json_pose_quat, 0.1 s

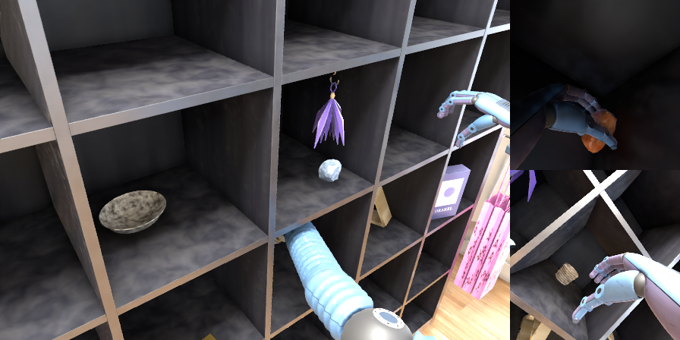R 761 -81 498, 69 -7 -72, 72 1 69, 69, tips 15 0 143, 23 84 142, 6 84 142, -10 84 138. L 1085 334 49, 21 26 -94, -86 -41 -31, 52, tips 15 -5 145, 23 -71 142, 6 -71 144, -10 -67 137. Camera 329 844 914, 69 -51 -52, -59 -81 1
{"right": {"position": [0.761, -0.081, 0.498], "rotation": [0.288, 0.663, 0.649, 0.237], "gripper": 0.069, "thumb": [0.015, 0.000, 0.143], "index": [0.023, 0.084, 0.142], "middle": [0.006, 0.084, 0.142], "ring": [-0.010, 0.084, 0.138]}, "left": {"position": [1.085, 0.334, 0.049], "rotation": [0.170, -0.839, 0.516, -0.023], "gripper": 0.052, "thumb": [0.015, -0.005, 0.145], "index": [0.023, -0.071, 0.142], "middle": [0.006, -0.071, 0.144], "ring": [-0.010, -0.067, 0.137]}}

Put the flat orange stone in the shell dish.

{"right": {"position": [0.762, -0.081, 0.497], "rotation": [0.288, 0.663, 0.650, 0.237], "thumb": [0.015, -0.002, 0.142]}, "left": {"position": [1.043, 0.315, 0.053], "rotation": [0.207, -0.823, 0.525, -0.064], "gripper": 0.037, "thumb": [0.016, -0.034, 0.147], "index": [0.021, -0.050, 0.135], "middle": [0.006, -0.056, 0.138], "ring": [-0.010, -0.062, 0.136]}}
